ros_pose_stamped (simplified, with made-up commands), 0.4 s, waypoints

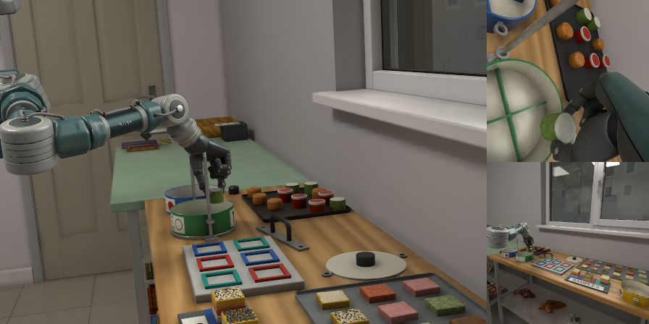R 302 -541 942, -4 -28 -96, 100 7 -7, 20, tips 15 22 124, 15 69 125, 6 44 69, -10 41 61, -22 40 55. Base. Camera -722 -1538 1272, 74 65 -18, 65 -76 -7
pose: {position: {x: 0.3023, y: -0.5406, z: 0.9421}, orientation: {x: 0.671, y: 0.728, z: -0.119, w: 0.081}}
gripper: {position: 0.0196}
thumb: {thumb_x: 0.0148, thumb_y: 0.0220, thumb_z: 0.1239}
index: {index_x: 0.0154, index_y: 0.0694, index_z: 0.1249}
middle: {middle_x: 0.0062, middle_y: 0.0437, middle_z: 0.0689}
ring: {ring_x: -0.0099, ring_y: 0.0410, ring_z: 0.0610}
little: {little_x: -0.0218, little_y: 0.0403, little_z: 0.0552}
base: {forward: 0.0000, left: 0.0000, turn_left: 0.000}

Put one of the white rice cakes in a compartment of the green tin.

pose: {position: {x: 0.3026, y: -0.5395, z: 0.9301}, orientation: {x: 0.671, y: 0.727, z: -0.119, w: 0.080}}
gripper: {position: 0.0048}
thumb: {thumb_x: 0.0157, thumb_y: 0.0250, thumb_z: 0.1234}
index: {index_x: 0.0161, index_y: 0.0664, index_z: 0.1248}
middle: {middle_x: 0.0062, middle_y: 0.0437, middle_z: 0.0693}
ring: {ring_x: -0.0099, ring_y: 0.0407, ring_z: 0.0614}
little: {little_x: -0.0216, little_y: 0.0402, little_z: 0.0551}
base: {forward: 0.0000, left: -0.0001, turn_left: 0.000}
